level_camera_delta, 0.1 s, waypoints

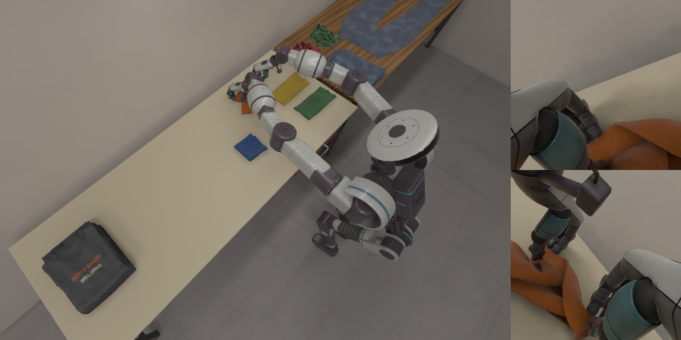R 56 1313 1284, -8 100 1, -98 -8 19, 0, tips 22 49 151, 30 70 154, 6 69 153. L -85 1356 1170, 0 100 0, 92 0 -39, 35, tips 21 -31 153, 29 -86 154, 6 -87 155. Base. Camera 2178, 2 90 43, 100 -2 0

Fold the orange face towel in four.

R499501501500500500500t500505498i500495498m500500500 L500505500500500501498t500499500i500500500m500502500 B500500500
